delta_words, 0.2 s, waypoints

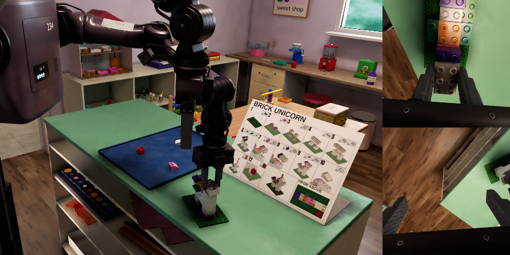R 5 267 628, 0 100 0, 4 0 100, 110. L 83 530 848, 0 100 0, 94 0 35, 30. Base. Camera 644, 2 38 92, 100 -5 0

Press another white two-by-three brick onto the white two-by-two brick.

R right 0 tipaway 0 L down 1 close 30 B500500500
